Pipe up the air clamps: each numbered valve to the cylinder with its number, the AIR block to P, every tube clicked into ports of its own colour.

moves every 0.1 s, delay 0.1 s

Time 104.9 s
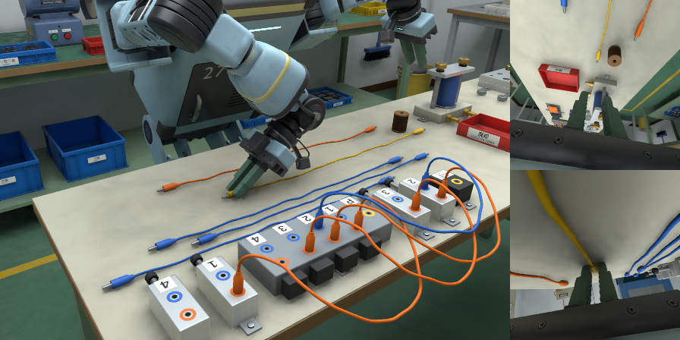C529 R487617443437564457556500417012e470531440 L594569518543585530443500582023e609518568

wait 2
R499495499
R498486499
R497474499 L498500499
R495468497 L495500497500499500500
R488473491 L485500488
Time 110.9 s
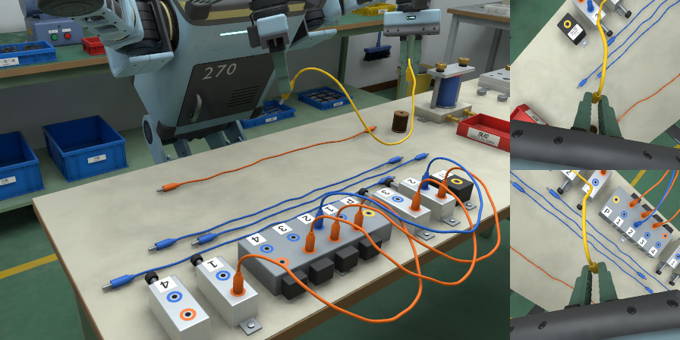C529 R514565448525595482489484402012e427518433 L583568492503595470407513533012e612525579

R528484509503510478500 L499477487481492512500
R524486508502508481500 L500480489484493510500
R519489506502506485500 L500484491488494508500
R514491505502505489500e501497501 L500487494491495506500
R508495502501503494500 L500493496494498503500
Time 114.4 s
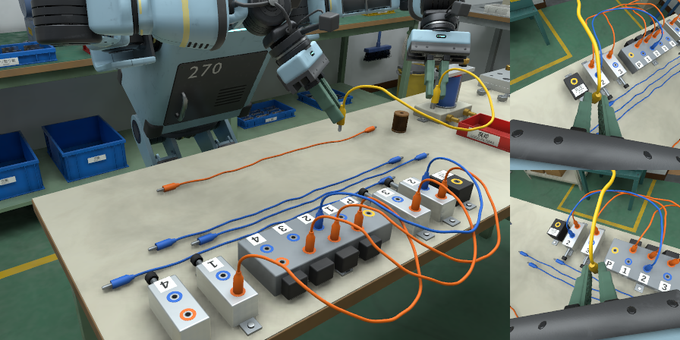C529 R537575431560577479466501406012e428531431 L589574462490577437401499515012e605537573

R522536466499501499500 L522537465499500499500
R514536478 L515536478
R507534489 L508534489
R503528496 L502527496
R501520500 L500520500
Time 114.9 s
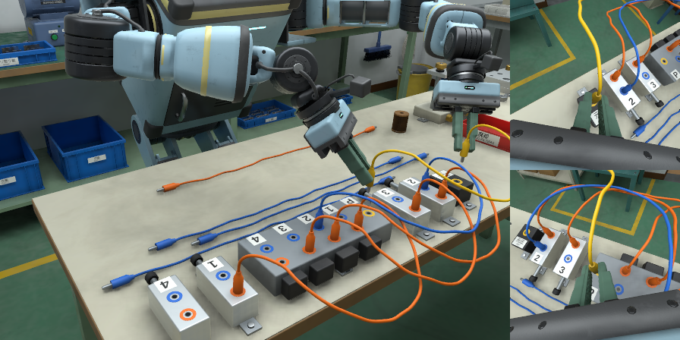C529 R546595415560577478465500406012e437544430 L599594446490577436401500515012e603547558

R500510501 L500510501
hold
hold
hold
R500500500
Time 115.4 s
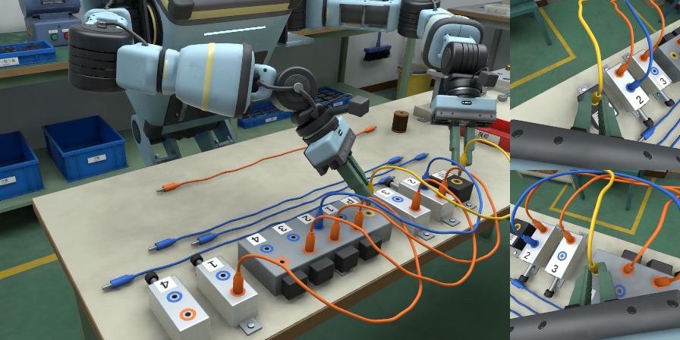C529 R546601415560577477465500406012e437547430 L599599446490576436401500515012e603550558

hold
hold
hold
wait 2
R499502500e500498500 L498503500
R498505499e499498500 L497506499
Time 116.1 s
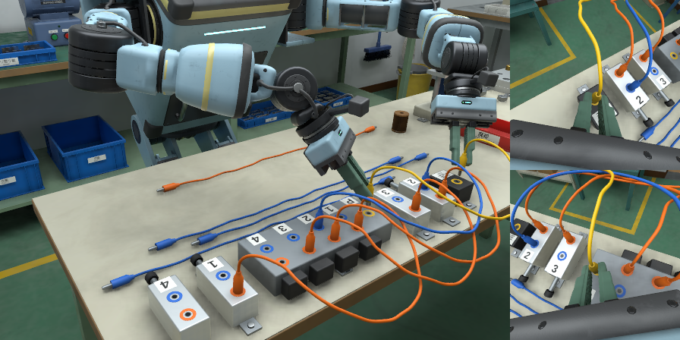C529 R546601415560577477465500406012e437547430 L599599446490576436401500515012e603550558

R499505499 L498507499
R501504499 L499505498
R503504499 L499504497
R504503499 L499503496
R503502499 L499503496
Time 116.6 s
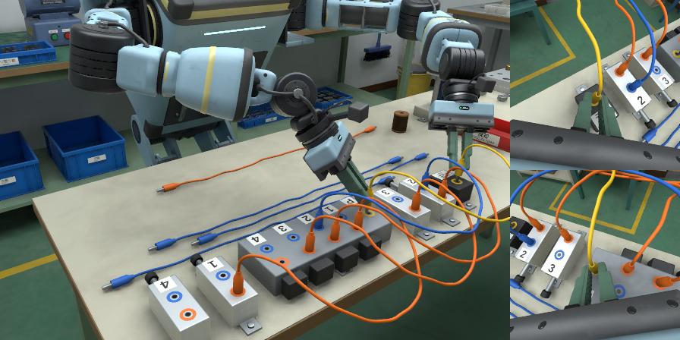C529 R547603415560577478465500406012e438547430 L598602445490576436401500515012e603551557

R503503499 L500503496
R501504499 L500504497
R500506500 L500506499e500499500
R499509500 L500508500
R498509500 L500510500
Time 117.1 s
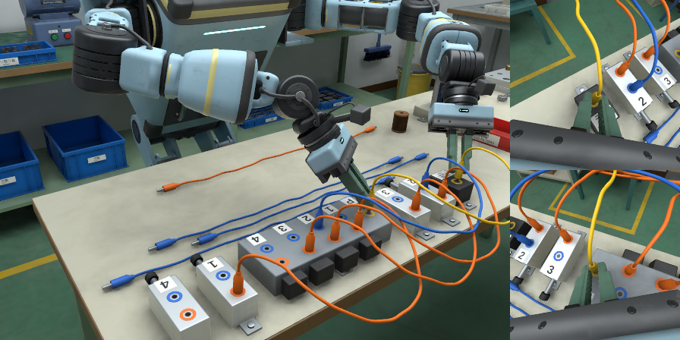C529 R547604415560576477465500406012e439548430 L598603445490576436401500515012e602551556

R499510500 L500511500
R499508500
hold
hold
R499511500 L500512500
R500516500 L500517501
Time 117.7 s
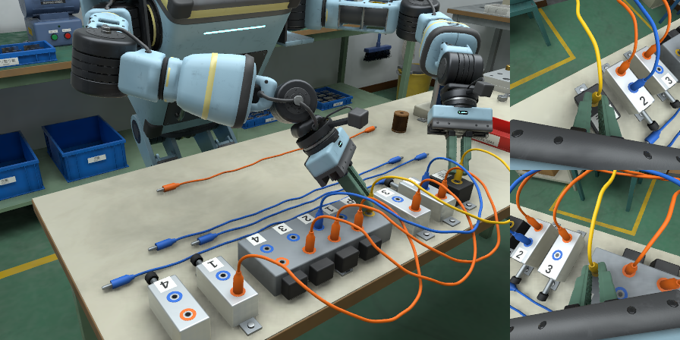C529 R547605415561575477465500406012e438549430 L598604445490576435401501515012e603551556

R499520500 L501521501
R499524500 L501525501
R499526500 L501529502
R498529500 L501531502
R498530500 L500530502
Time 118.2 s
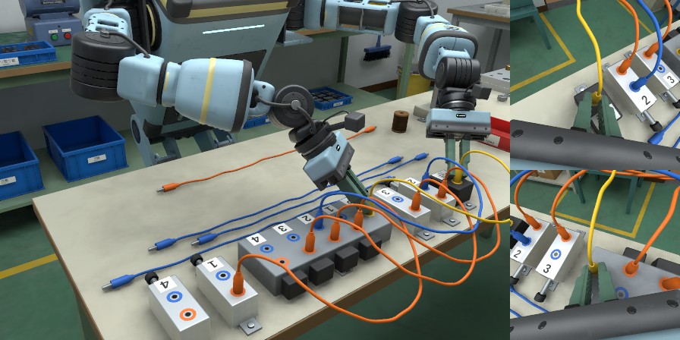C529 R547607415563573476465499406012e438551430 L598606445491573432401501515012e603553557

hold
hold
R498528500 L501529502
R499521500 L501522501
R499513500 L501514501
R500506500 L500507500
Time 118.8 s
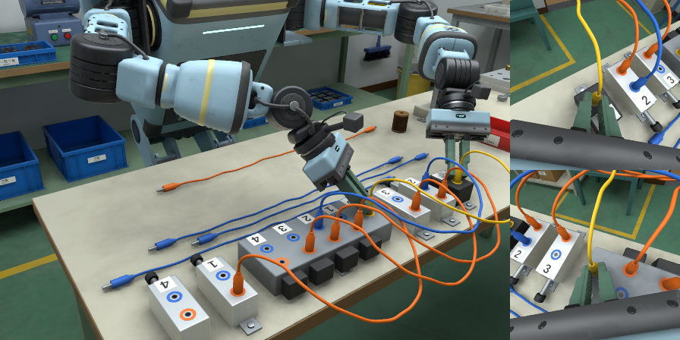C529 R547607415564573476465499406012e438551430 L598606445491573432401501515012e603554557

R500501500e505493501 L500501500
R500499500 L500500499
hold
L500500500
R500499500
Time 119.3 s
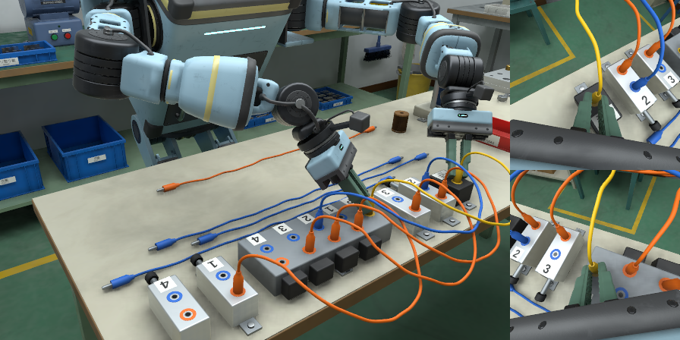C529 R547607415560576477465500406012e439549430 L598606445490576436401500515012e603553556

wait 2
R500500500500500500511 L500501500501500500510
R500501500 L500502500
hold
R499500500 L501501501500500500500
R495495502 L501495505
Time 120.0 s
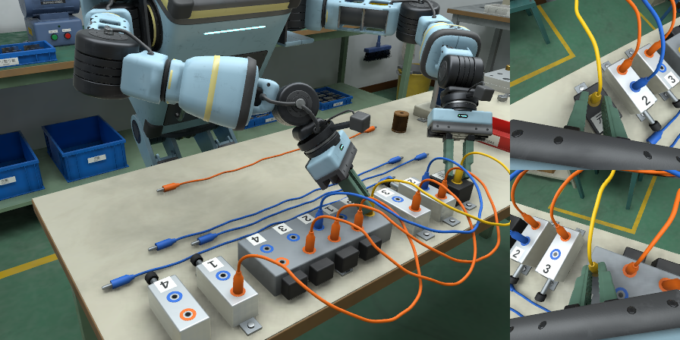C529 R547607415560577477465500406013e439549430 L598606444490577436401500515022e602553556

R490488504 L501488511e504490511
R485481507 L501480516
R483474510 L499473519
R482465515 L494466522
R480459520500499503500e481474501 L489462525502501499500e504491514
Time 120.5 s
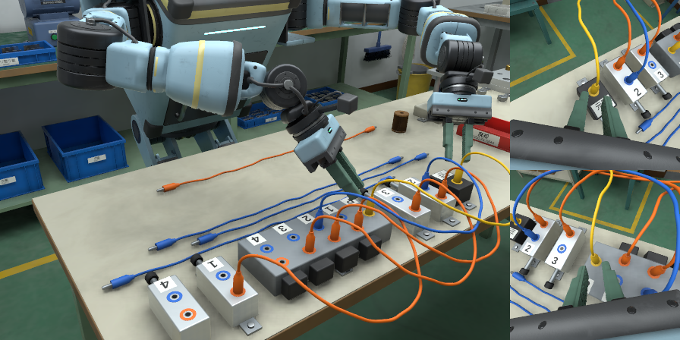C529 R542599417560576477465500406023e432545429 L598598451490576436401500515022e605548563

R471463526499494510500e483468504 L482466533508505496500e502476517
R461470530499489517500e484469505 L476472540515508492500e499467514
R456481528498486522500e487474505 L476480542519510489500e496471505
R457488525498485524500e493477506 L477487540520512489500e496476500
R458494523498485525500e497481505 L480494539521512489500e494479495
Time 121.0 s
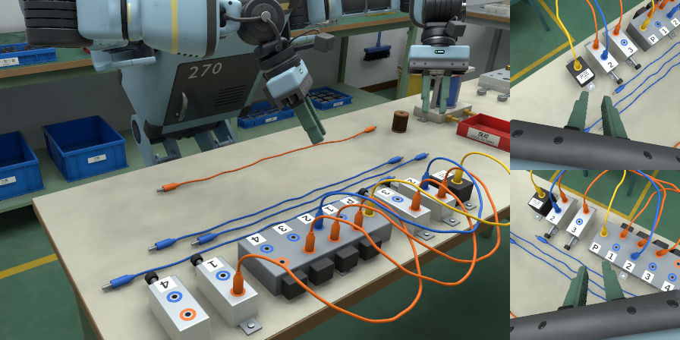C529 R524580431545587482479491403023e423530431 L588580470494588452404507526022e605535572

R458494522498485524500e498484505 L481494538522511488500
R457495522498485524500e501483506 L480494538521511488500
R457495521497485525500 L480493537521512488500
R458494521497485525500 L481493538521512489500
R458494520498485525500 L482493538521511489500
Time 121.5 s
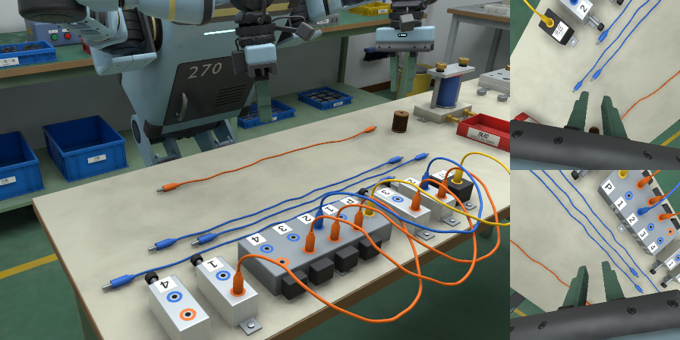C529 R501577443508599485513484402023e421520434 L577576490508599489414513549022e602524568

R458493520498485525500 L482493537522511488500e488480484
R459494519497486524500 L482493536522511488500e486480482
R460499517497487525500e510488506 L483498535522511488500e486485479
R462506515496488526500e516491505 L485505533521510487500e486490475
R468520512494490526500 L490519528521507485500e485498466
